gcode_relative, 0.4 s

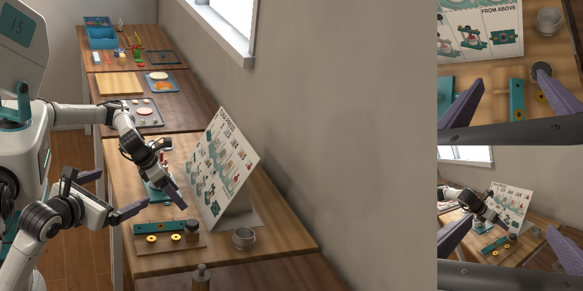R 346 -248 1255, 56 80 -23, 77 -60 -20, 128. L 519 113 991, 55 11 -83, 19 -98 0, 92. Base. Camera 368 -1322 1926, 16 87 -46, 99 -15 6

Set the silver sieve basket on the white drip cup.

T2 G91 G1 X62.1 Y-69.2 Z1.1 A0.1 B-0.1 C-1.1 S95.5
